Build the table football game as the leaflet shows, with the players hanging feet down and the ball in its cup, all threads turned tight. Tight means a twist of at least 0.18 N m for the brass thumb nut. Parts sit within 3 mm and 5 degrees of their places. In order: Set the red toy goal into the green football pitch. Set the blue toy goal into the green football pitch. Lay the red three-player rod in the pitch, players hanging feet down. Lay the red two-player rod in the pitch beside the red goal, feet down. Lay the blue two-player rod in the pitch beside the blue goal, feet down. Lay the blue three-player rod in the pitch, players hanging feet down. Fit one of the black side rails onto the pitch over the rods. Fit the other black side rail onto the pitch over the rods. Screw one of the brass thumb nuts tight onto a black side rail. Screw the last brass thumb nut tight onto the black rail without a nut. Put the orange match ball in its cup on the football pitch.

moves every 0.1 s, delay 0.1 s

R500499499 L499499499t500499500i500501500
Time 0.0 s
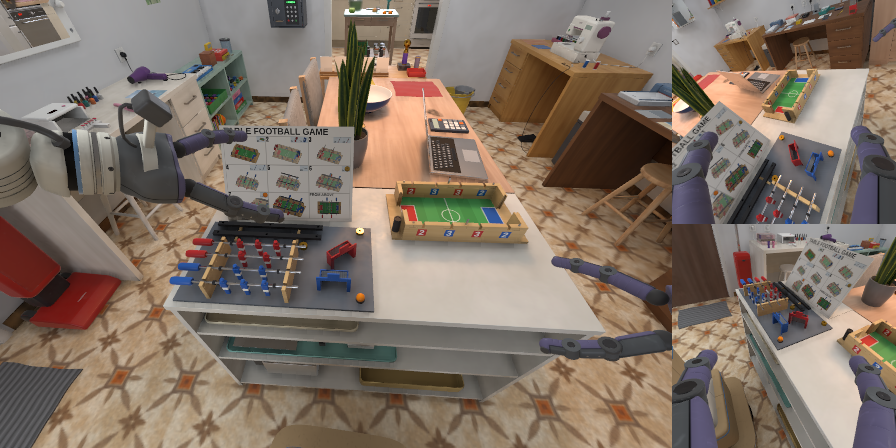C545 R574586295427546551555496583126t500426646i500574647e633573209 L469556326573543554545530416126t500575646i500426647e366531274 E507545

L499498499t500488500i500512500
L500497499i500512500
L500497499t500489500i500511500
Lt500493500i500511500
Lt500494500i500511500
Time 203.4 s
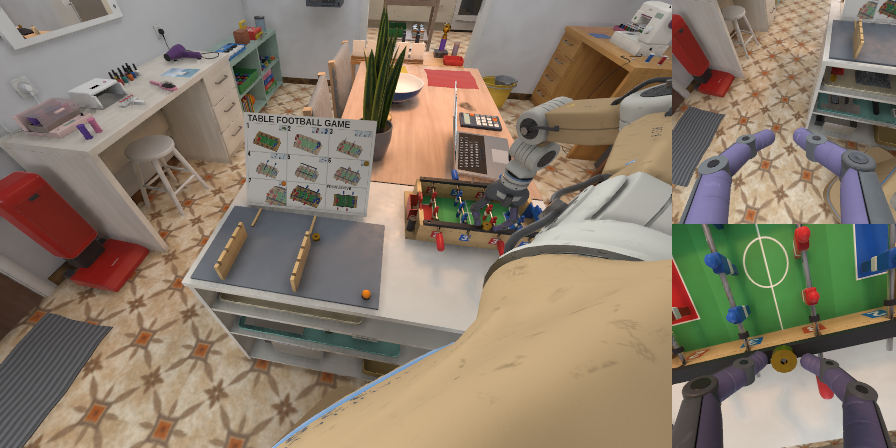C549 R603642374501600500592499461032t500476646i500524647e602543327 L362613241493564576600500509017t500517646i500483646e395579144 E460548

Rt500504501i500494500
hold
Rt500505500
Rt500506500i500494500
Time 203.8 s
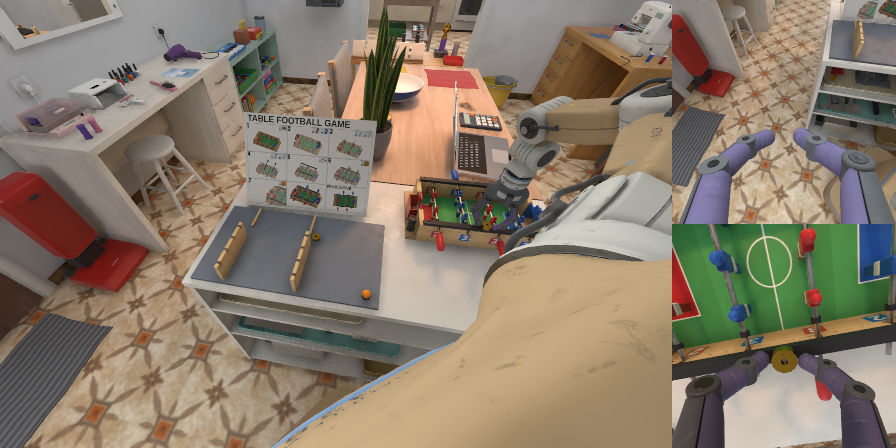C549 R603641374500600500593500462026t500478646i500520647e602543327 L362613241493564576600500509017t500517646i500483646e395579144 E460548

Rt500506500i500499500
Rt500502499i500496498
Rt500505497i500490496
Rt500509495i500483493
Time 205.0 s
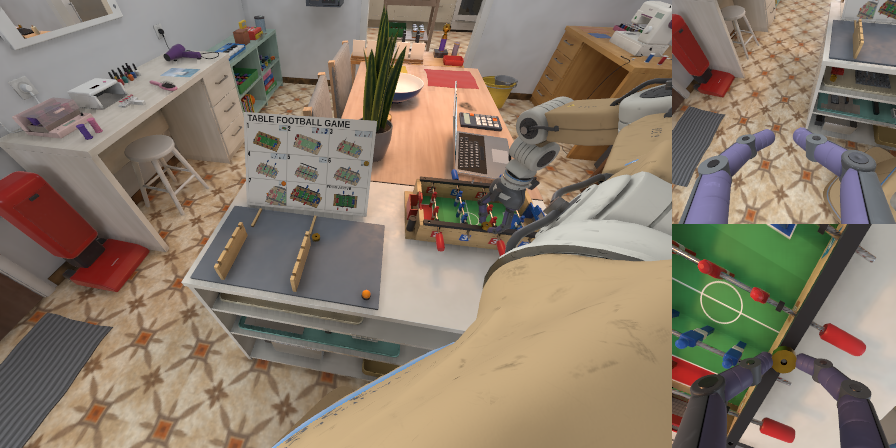C549 R603642374500600500521500402019t500482646i500517646e602544327 L362613241493564576600500509017t500517646i500483646e395579144 E460548

R500498498500554500500
R500498498500553500500
R500498498500553500500
R500498498500552500500
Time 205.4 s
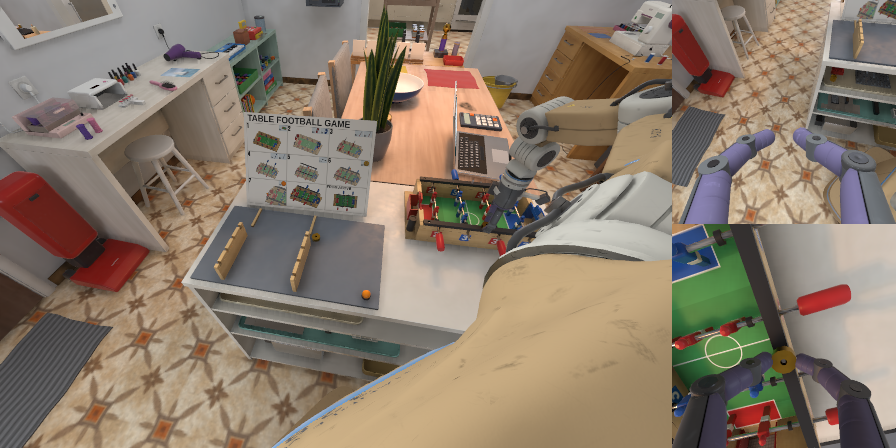C549 R603642374500600500445500416019t500482646i500517646e602544327 L362613241493564576600500509017t500517646i500483646e395579144 E460548

R500498498500553500500
R500498498500554500500
R500497498500553500500
R500497498500553500500
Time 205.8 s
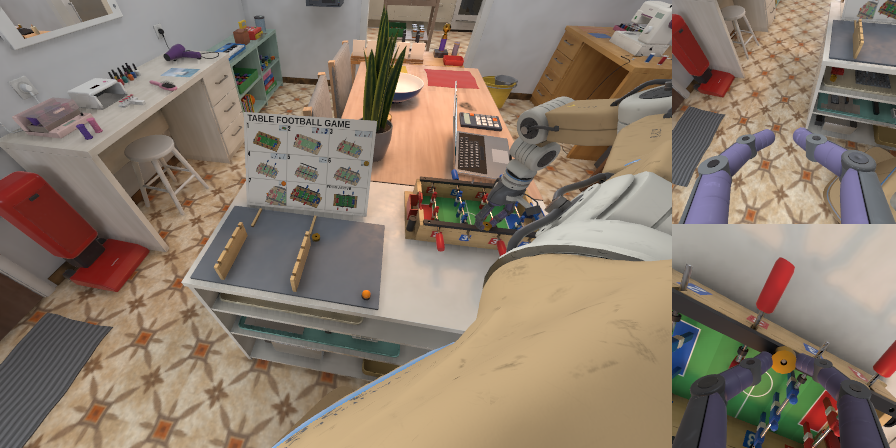C549 R603642374500600500402500478019t500482646i500517646e602544327 L362613241493564576600500509017t500517646i500483646e395579144 E460548

R500498498500553500500
R500498498500553500500
R500498498500553500500
R499498498500552500500
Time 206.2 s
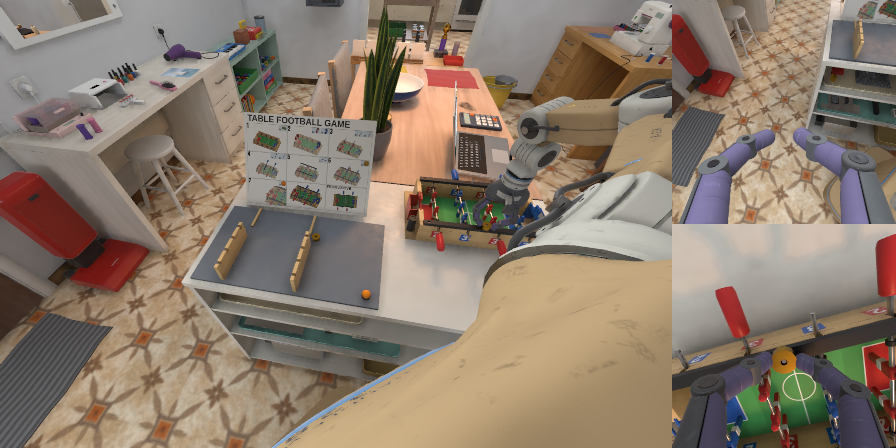C549 R604642374500600500415500553019t500482646i500517646e602544327 L362613241493564576600500509017t500517646i500483646e395579144 E460548

R499497498500553500500
R499497498500554500500
R499498498500554500500
R499498498500553500500
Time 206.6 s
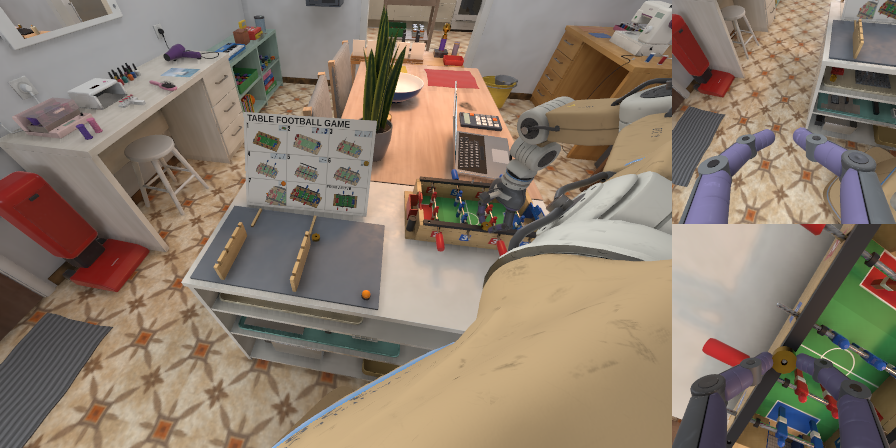C549 R603642373500600500476500597019t500482646i500518646e602544327 L362613241493564576600500509017t500517646i500483646e395579144 E460548

R499497498500554500500
R500497498500553500500
R500498498500551500500
R499498499501532500500
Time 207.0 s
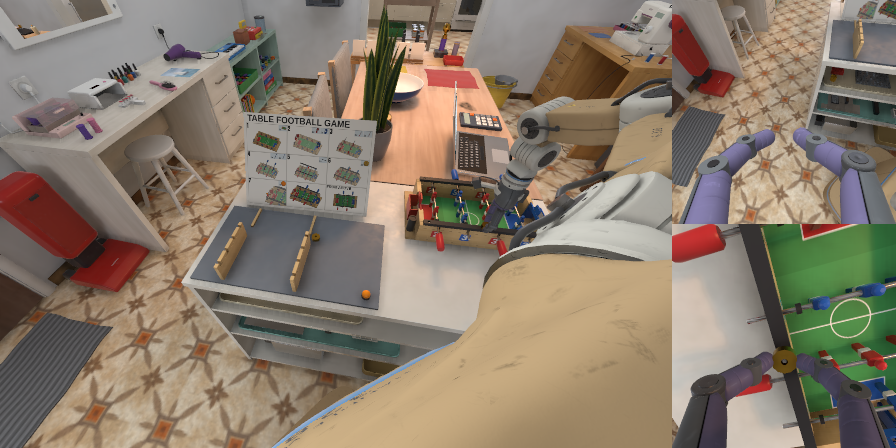C549 R603642373500600500550500586019t500482646i500518647e602544327 L362613241493564576600500509017t500517646i500483646e395579144 E460548

R499497499501513500500
hold
hold
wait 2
R500498498500499500500t500505498i500491497
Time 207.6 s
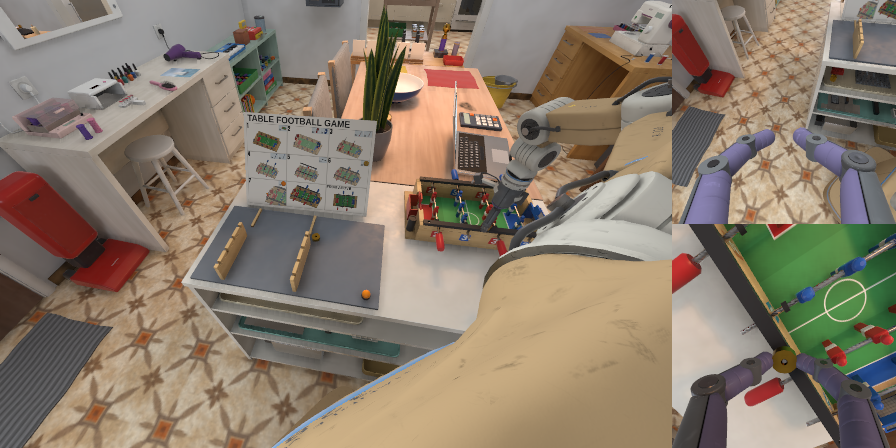C549 R603642374500600500566500575020t500482646i500518647e602543327 L362613241493564576600500509017t500517646i500483646e395579144 E460548

R500498498500495500500t500499500i500499500
R500498498500479500500t500498500i500502500
R500498498500463500500t500496500i500504500
R500498499500456500500t500495500i500505500
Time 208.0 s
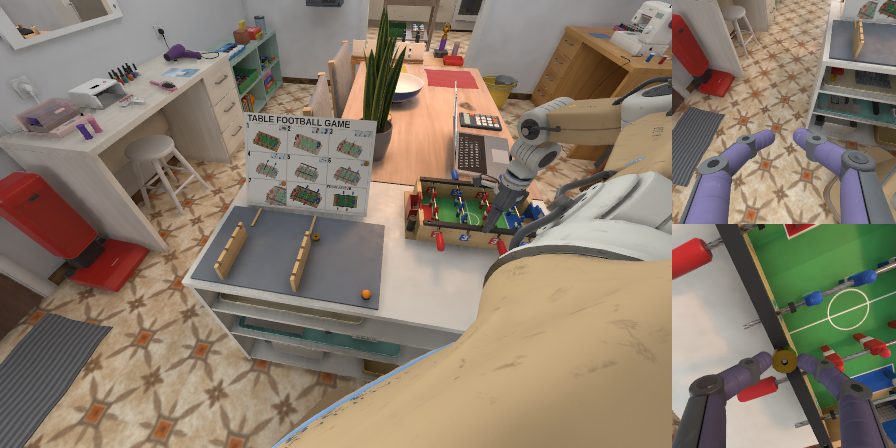C549 R603642373500600500549500587023t500480646i500520647e602543327 L362613241493564576600500509017t500517646i500483646e395579144 E460548

R500499499500453500500
R500499498500453500500
R500499498500455500500
R500500499500471500500
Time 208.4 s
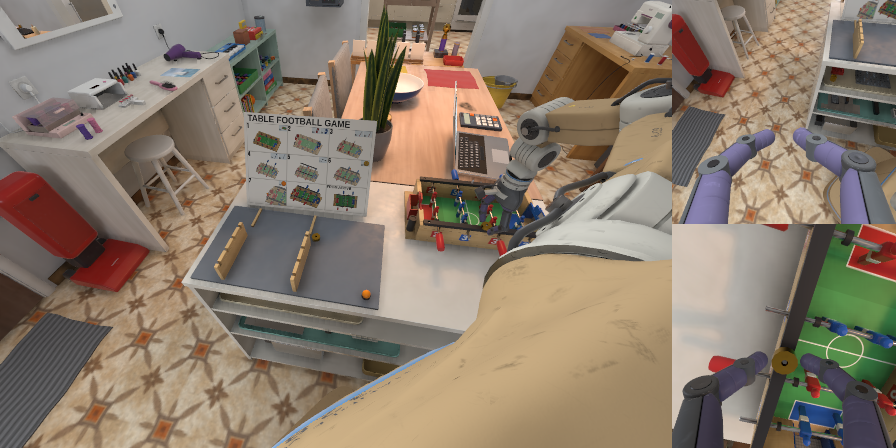C549 R603642373500600500483500599032t500476646i500524647e602543327 L362613241493564576600500509017t500517646i500483646e395579144 E460548

R500502499500490500500
hold
hold
Rt500505500i500494499
hold
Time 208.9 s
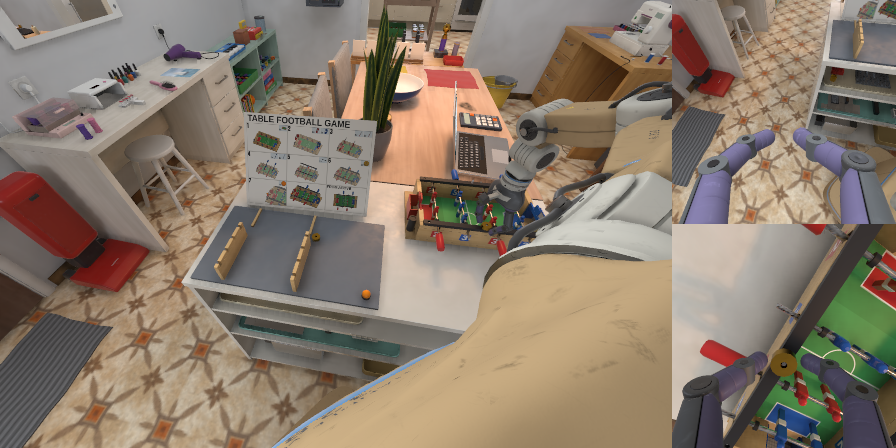C549 R603643374500600500467500594032t500476646i500524647e602545327 L362613241493564576600500509017t500517646i500483646e395579144 E460548

Rt500505500i500494500
Rt500505500i500495500
Rt500501500i500499500
Rt500510496i500486494
Rt500519491i500472486
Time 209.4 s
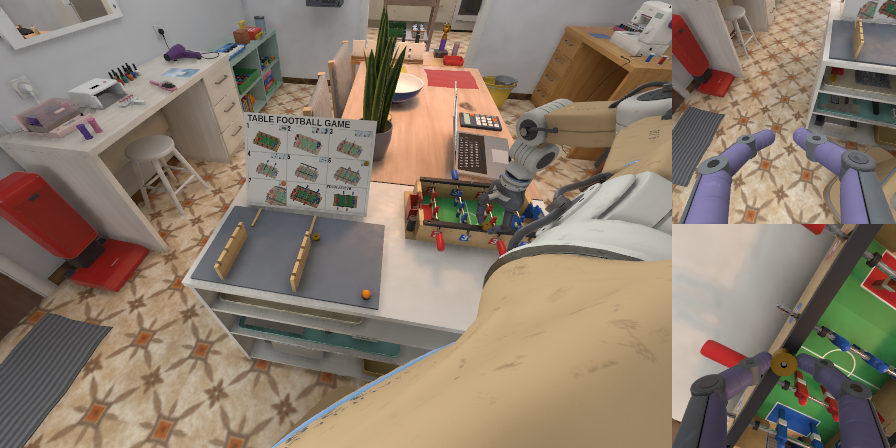C549 R603643374500600500467500595022t500481646i500519647e602545327 L362613241493564576600500509017t500517646i500483646e395579144 E460548

Rt500527486i500462478
R500498498500502500500
R500498498500514500500
R500498498500524500500
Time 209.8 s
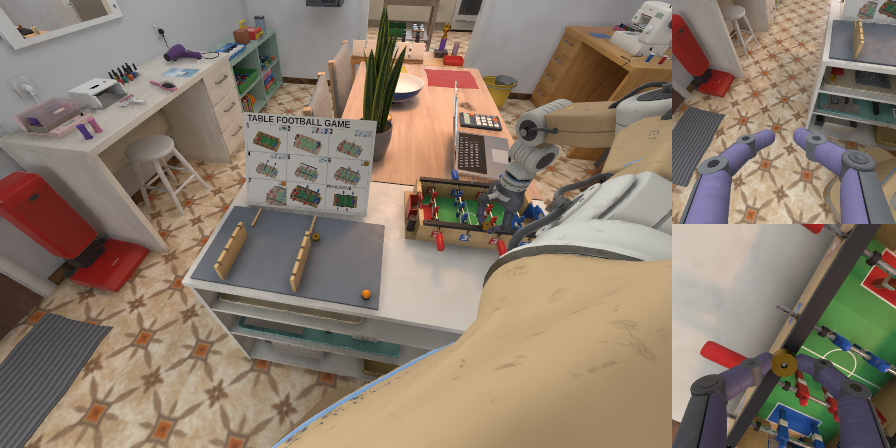C549 R603643374500600500470500596018t500483645i500517646e602545327 L362613241493564576600500509017t500517646i500483646e395579144 E460548

R500498498500519500500
hold
hold
hold
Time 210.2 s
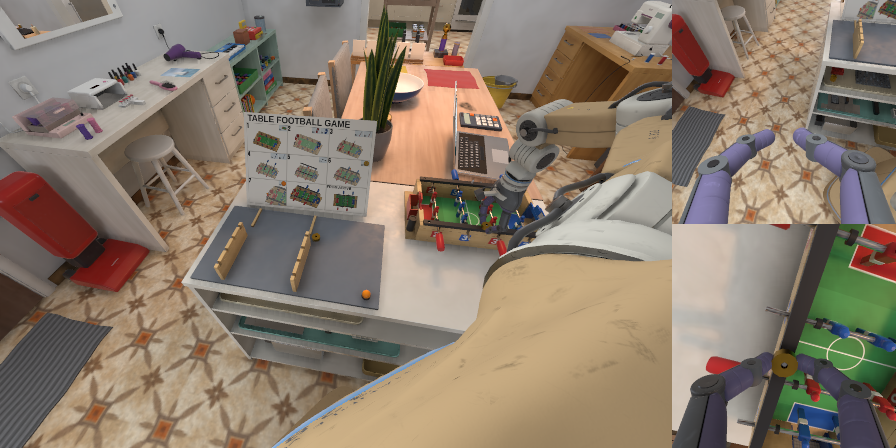C549 R603643373500600500491500600018t500483645i500517646e602545327 L362613241493564576600500509017t500517646i500483646e395579144 E460548

R501498499500514500500
R501498499500525500500
R501498498500520500500
hold
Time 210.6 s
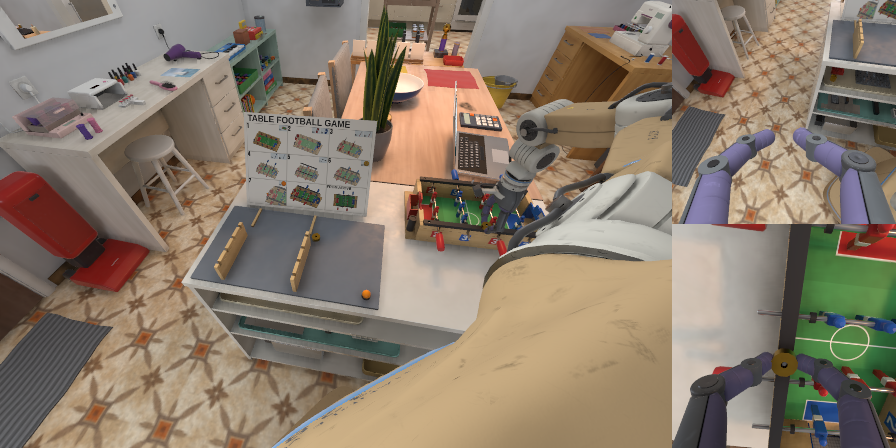C549 R604643374499600500512500599018t500483645i500517646e602545327 L362613241493564576600500509017t500517646i500483646e395579144 E460548

hold
hold
R500498498500509500500
R500498498500516500500
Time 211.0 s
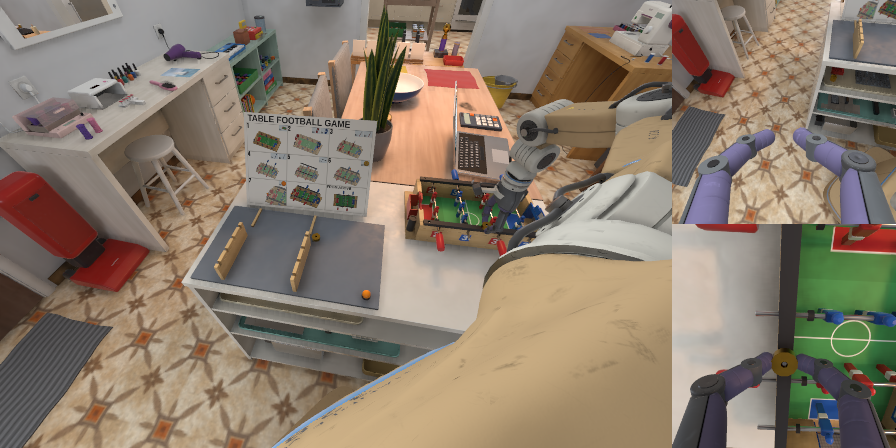C549 R604643373499600500516500599018t500483645i500517646e602545327 L362613241493564576600500509017t500517646i500483646e395579144 E460548

R500498498500513500500
hold
hold
R500498499500505499500
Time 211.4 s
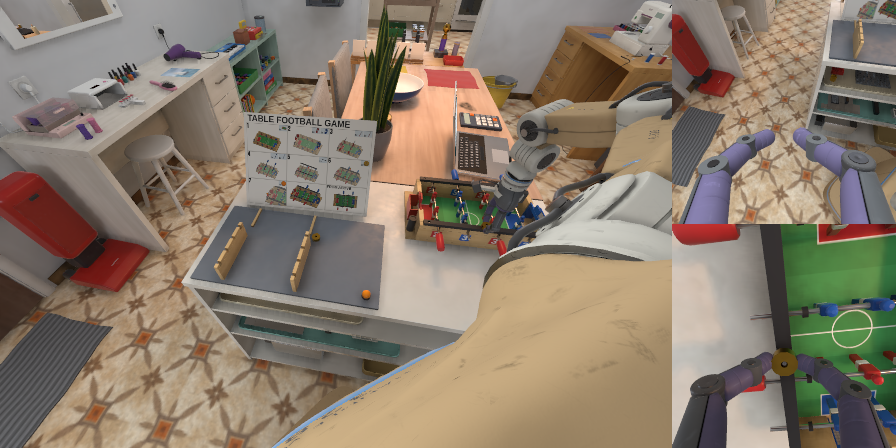C549 R604643373499600500529500596018t500483645i500517646e602545327 L362613241493564576600500509017t500517646i500483646e395579144 E460548

R500498499500509499500
R500498498501508500500
hold
hold
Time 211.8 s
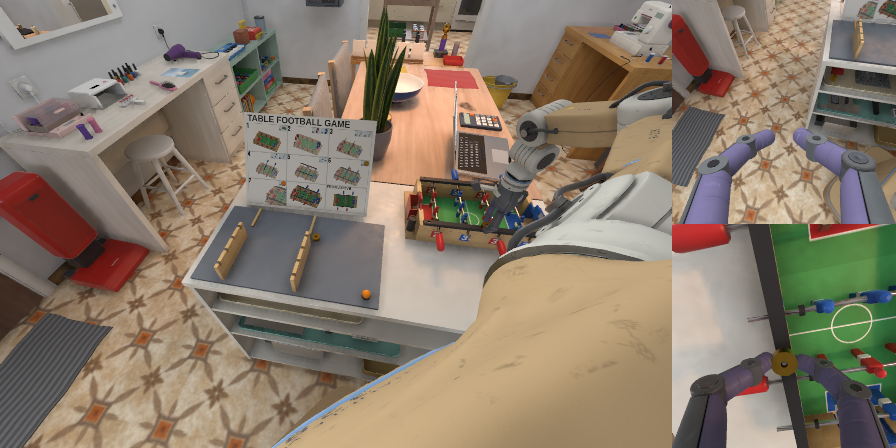C549 R604643374500600500537500593018t500483645i500517646e602544327 L362613241493564576600500509017t500517646i500483646e395579144 E460548

hold
Rt500513495i500479492
Rt500501500i500499500
Rt500498500i500502500
R500498499t500496500i500503500
Ri500502499
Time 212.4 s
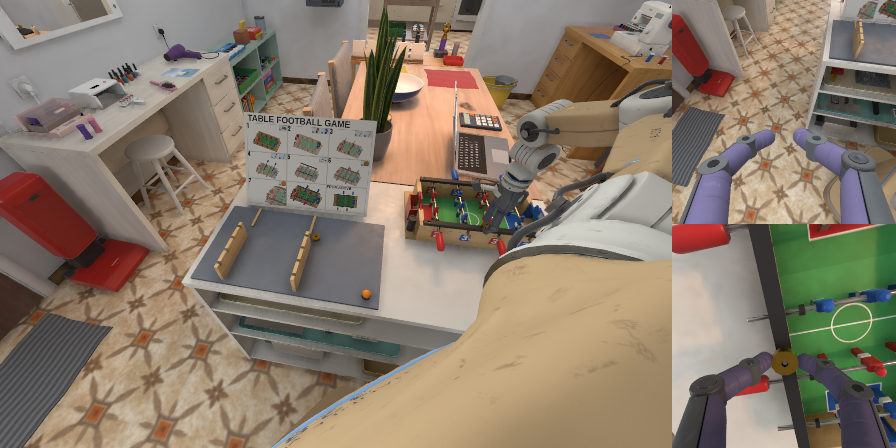C549 R604643373500600500537500593023t500481646i500520647e602544327 L362613241493564576600500509017t500517646i500483646e395579144 E460548

hold
hold
Rt500499500i500502500
Rt500498501i500502501
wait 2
R500488498t500498500i500501500
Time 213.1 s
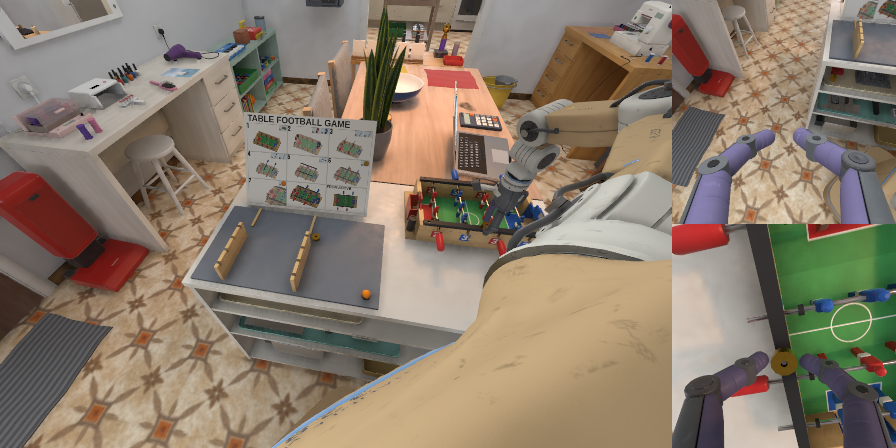C549 R604643374500600500538500593031t500476646i500523646e602544327 L362613241493564576600500509017t500517646i500483646e395579144 E460548

R498477498500499500500t500497500i500502500
R486474499500494500500
R472479500500488500500i500502500
R462489500500483500500
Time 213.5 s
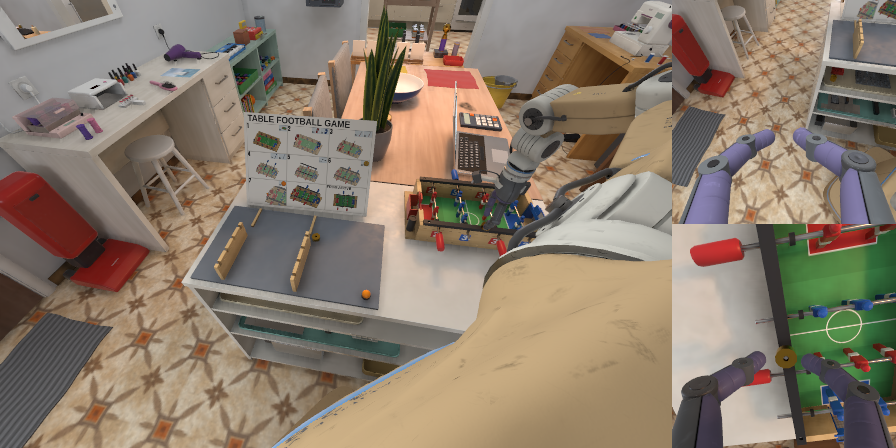C549 R599635374500600501532499595035t500474646i500525647e603538326 L362613241493564576600500509017t500517646i500483646e395579144 E460548

R458498500500481500500
R457503500499480500500
R457505500499480500500e487531510
R456506500500480501500
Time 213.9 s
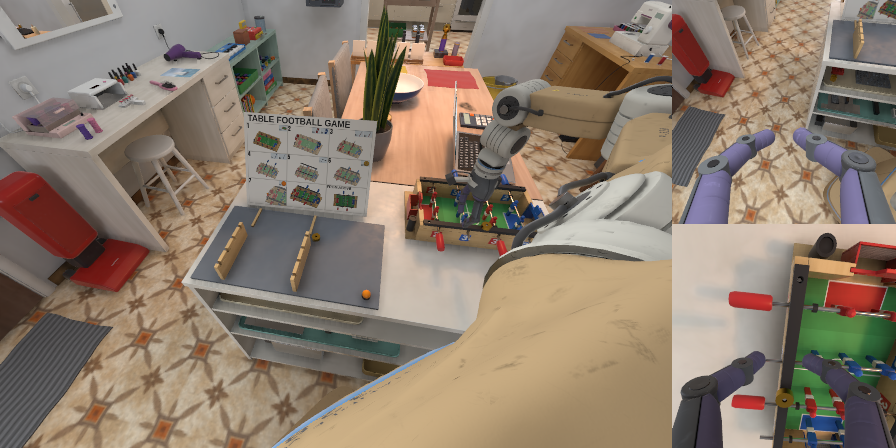C549 R582635374500600500505500600036t500473646i500526647e601545328 L362613241493564576600500509017t500517646i500483646e395579144 E460548

R456504500500481500500
R456505499500481500500
R456505501500480500500
R456506501500480500500
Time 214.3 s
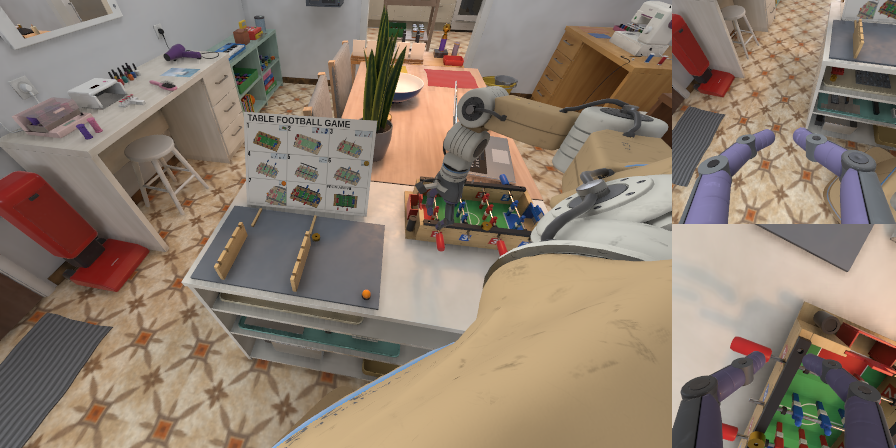C549 R563637375500600500476500597036t500473646i500526647e593555333 L362613241493564576600500509017t500517646i500483646e395579144 E460548

R457505501500481500500
R456505500500480501500
R456505500500480501500e469499515
R456505501500481500500e465496515
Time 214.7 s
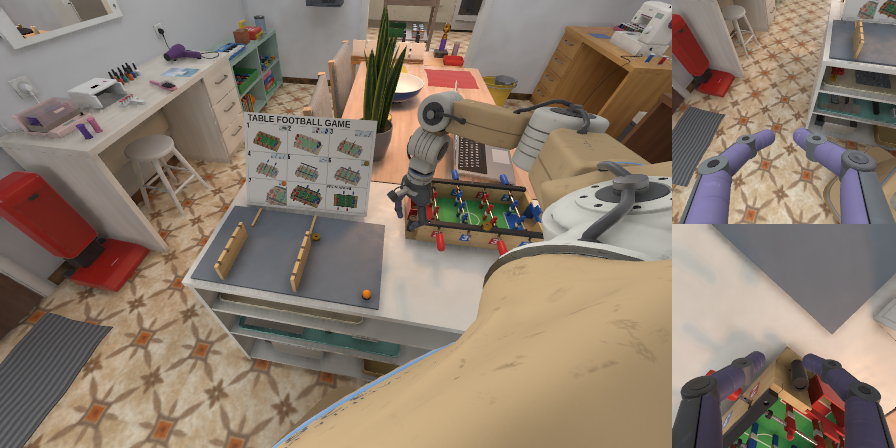C549 R545640375500600500449500586036t500473646i500526647e582557339 L362613241493564576600500509017t500517646i500483646e395579144 E460548

R457504501500481500500e463495514
R457505500500480500500e461495512
R456505501501480501500e459494511
R457505501501480501500e458497508
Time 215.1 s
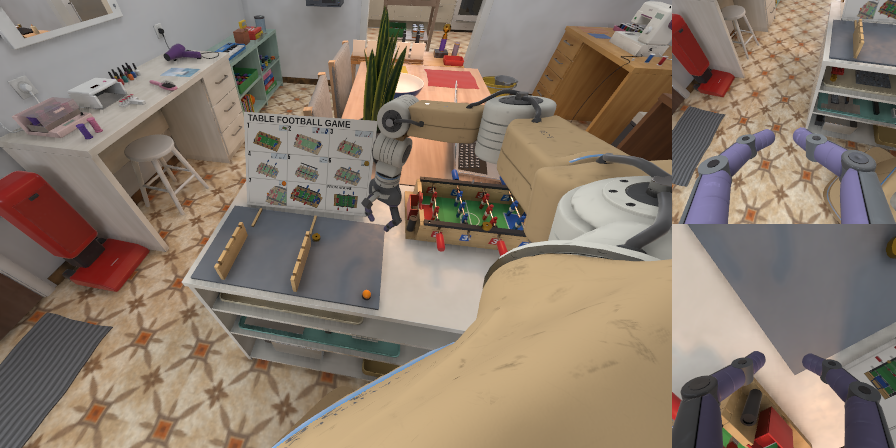C549 R526643376500600499426500567036t500473646i500526647e567556345 L362613241493564576600500509017t500517646i500483646e396579144 E460548

R458505500500481500500
R458505500500481500500
R456505501500480500500
R457505501500480500500
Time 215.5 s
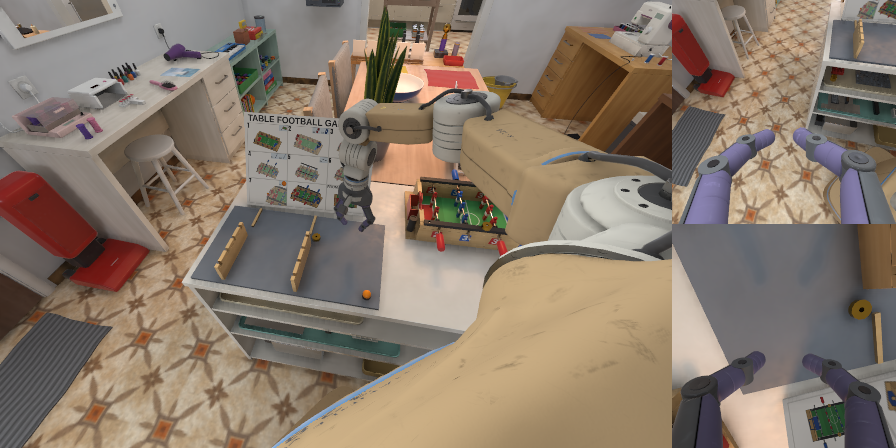C549 R507646377500600499410500543036t500473646i500526647e548555347 L362613241493564576600500510017t500517646i500483646e396579144 E460548

R458505500500481500500
R460506500501482501500
R466507499501484500500e436509471
R473506500501487500500e443513466
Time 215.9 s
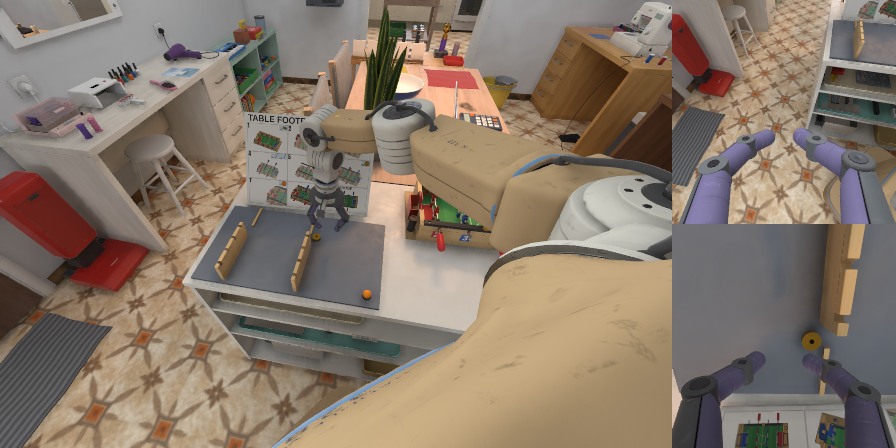C549 R490649377500600499402500518036t500473646i500526647e525557342 L363613241493564576600500510017t500517646i500483646e396579144 E460548

R479503502502491501500
R490502501501495501500
hold
hold
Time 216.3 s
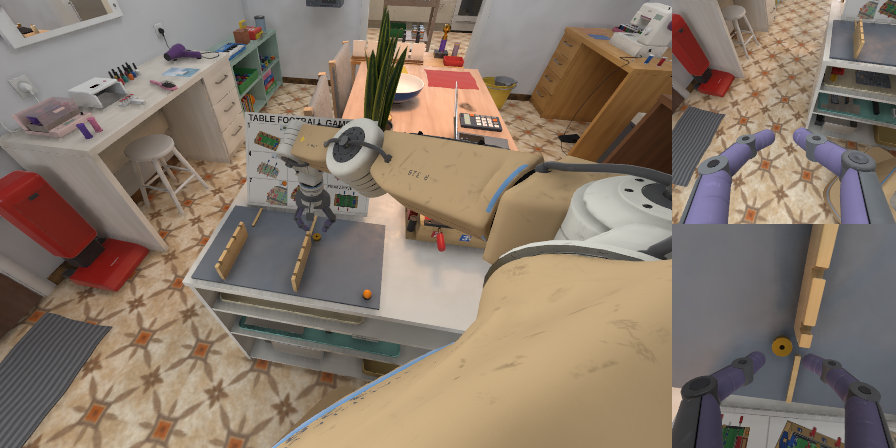C549 R482651378500600500400500505036t500473646i500526647e510561332 L363613241493564576600500509017t500517646i500483646e397579144 E460548

hold
hold
hold
hold
R505499498
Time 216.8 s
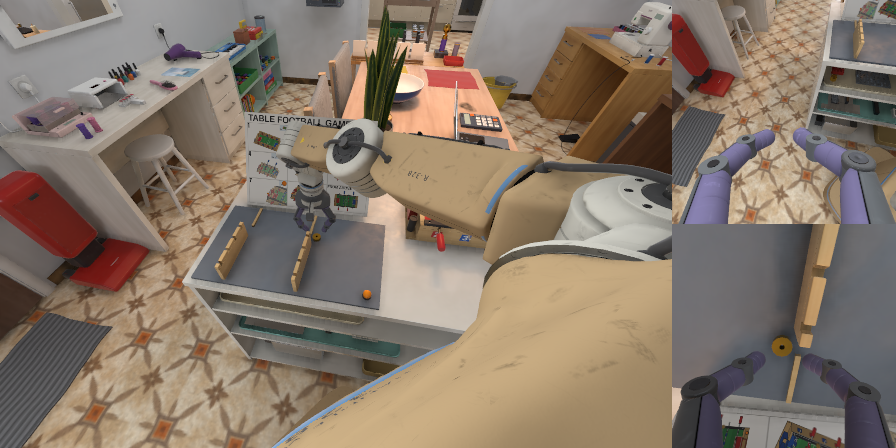C549 R482651378500600500400500506036t500473646i500526647e510561332 L363613241493564576600500509017t500517646i500483646e396579144 E460548

hold
hold
hold
R503504498
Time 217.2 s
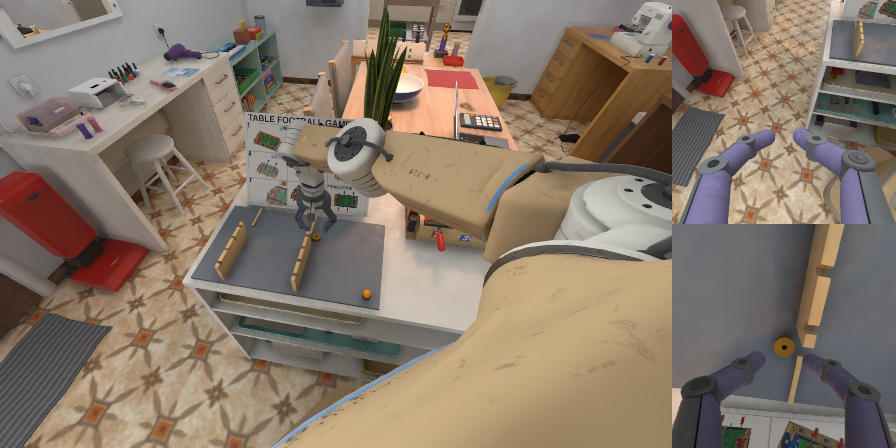C549 R483651378500600500400500506036t500473646i500526647e510561333 L363613241493564576600500509017t500517646i500483646e396579144 E460548

R503510498
R502514499
R502515499
R502514499
